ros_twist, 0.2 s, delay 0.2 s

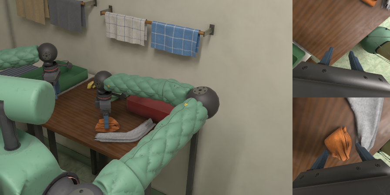R 649 181 44, 0 -1 -100, -73 -68 0, 87. L 579 421 142, 5 -7 -100, -83 -56 0, 50. Camera -357 -710 903, 73 48 -48, 56 -83 2

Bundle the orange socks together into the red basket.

right_twist: {linear: {x: -0.001, y: 0.000, z: -0.036}, angular: {x: 0.00, y: 0.00, z: 0.00}}
right_gripper: {position: 0.087}
left_twist: {linear: {x: 0.000, y: 0.000, z: 0.000}, angular: {x: 0.00, y: 0.00, z: 0.00}}
left_gripper: {position: 0.050}
